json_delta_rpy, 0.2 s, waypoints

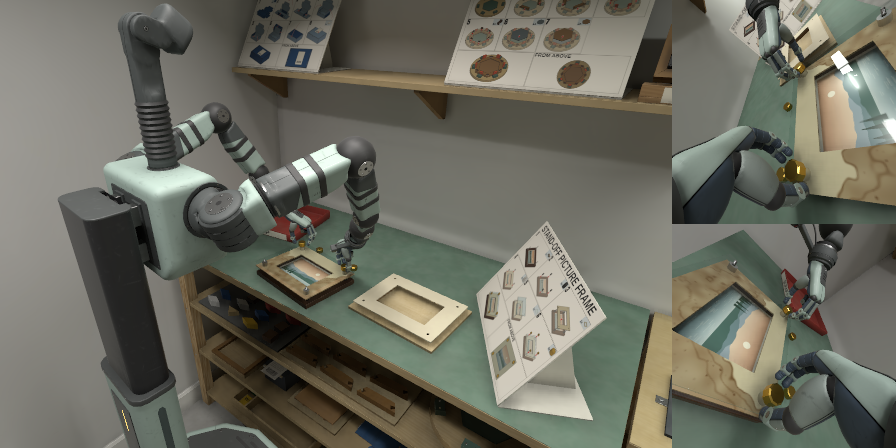R 503 -141 931, 0 0 -100, 45 89 0, 36, tips 12 15 104, 20 64 106, 5 64 105, -8 34 55. L 522 74 931, 0 2 -100, -58 82 1, 36, tips 13 -15 104, 20 -63 105, 6 -64 105, -9 -34 55. Base. Camera -343 -886 1617, 66 61 -43, 68 -74 -1

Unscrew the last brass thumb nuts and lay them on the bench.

{"right": {"position": {"x": 1.0, "y": -0.4, "z": 0.2}, "rotation": {"roll": 0.0, "pitch": 0.1, "yaw": -27.0}, "thumb": {"thumb_x": 0.1, "thumb_y": -0.1, "thumb_z": 0.0}, "index": {"index_x": 0.0, "index_y": 0.1, "index_z": 0.0}, "middle": {"middle_x": 0.0, "middle_y": -0.6, "middle_z": -0.1}, "ring": {"ring_x": 0.0, "ring_y": 0.2, "ring_z": 0.3}}, "left": {"position": {"x": 1.1, "y": -0.6, "z": -0.7}, "rotation": {"roll": -0.6, "pitch": 0.4, "yaw": -27.5}, "grip": 0.44, "thumb": {"thumb_x": -0.1, "thumb_y": -0.5, "thumb_z": 0.0}, "index": {"index_x": 0.0, "index_y": 0.1, "index_z": -0.2}, "middle": {"middle_x": 0.0, "middle_y": 0.1, "middle_z": 0.0}, "ring": {"ring_x": 0.0, "ring_y": 0.0, "ring_z": 0.1}}, "base": {"forward": 0.0, "left": -0.1, "turn_left": 0.0}}
